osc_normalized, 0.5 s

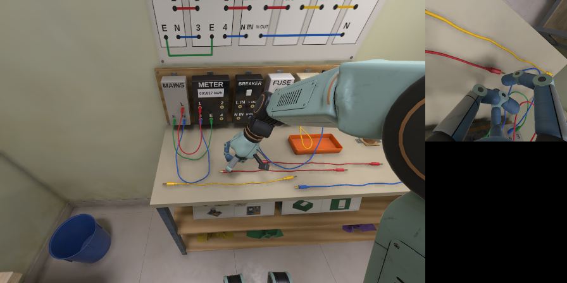R 434 121 45, 1 35 -94, 5 94 35, 28, tips 0 28 101, 16 9 132, -16 9 132. Base. Camera 75 205 535, 70 -4 -72, -6 -100 0

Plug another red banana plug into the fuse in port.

[-0.007, 0.002, -0.248, 0.000, 0.002, 0.040, 0.60, 0.000, 0.001, -0.001, 0.000, 0.000, 0.000, 0.000, 0.000, 0.000, 0.000, 0.000, 0.000]
